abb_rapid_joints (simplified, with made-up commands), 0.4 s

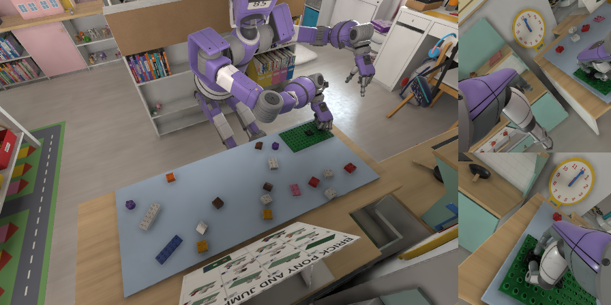R joints 107 -1 -95 93 38 -100 109, 491 116 25, 1 0 -100, 96 -27 1, 8, tips 18 30 107, 19 62 109, 6 45 63, -10 43 56. L joints 65 69 -15 115 77 -77 5, 500 311 162, 0 0 -100, -90 43 0, 71, tips 15 12 123, 15 -104 124, 6 -44 74, -10 -41 66. Torso joints 326. Base. Camera 789 -665 753, -51 38 -77, 65 76 -5
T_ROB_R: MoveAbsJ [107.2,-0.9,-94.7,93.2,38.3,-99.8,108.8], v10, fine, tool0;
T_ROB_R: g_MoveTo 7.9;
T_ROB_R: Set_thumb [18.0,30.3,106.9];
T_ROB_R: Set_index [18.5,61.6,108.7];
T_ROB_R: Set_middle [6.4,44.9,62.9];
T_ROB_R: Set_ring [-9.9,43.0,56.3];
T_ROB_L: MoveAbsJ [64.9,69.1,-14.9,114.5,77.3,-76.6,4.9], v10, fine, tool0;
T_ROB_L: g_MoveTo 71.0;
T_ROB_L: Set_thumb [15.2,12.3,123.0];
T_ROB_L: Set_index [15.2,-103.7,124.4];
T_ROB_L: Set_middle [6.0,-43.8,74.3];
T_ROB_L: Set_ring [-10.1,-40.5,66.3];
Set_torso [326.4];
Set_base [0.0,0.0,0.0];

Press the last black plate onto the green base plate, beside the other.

T_ROB_R: MoveAbsJ [107.0,-0.7,-94.9,93.1,37.9,-99.1,108.4], v10, fine, tool0;
T_ROB_R: g_MoveTo 0.0;
T_ROB_R: Set_thumb [17.1,34.3,103.8];
T_ROB_R: Set_index [19.8,53.5,104.6];
T_ROB_R: Set_middle [6.4,45.1,63.4];
T_ROB_R: Set_ring [-9.9,43.3,56.6];
T_ROB_L: MoveAbsJ [64.9,69.1,-15.0,114.4,77.2,-76.7,4.9], v10, fine, tool0;
T_ROB_L: g_MoveTo 71.2;
T_ROB_L: Set_thumb [15.0,12.0,123.1];
T_ROB_L: Set_index [15.1,-105.7,124.2];
T_ROB_L: Set_middle [6.0,-43.8,74.2];
T_ROB_L: Set_ring [-10.1,-40.6,66.2];
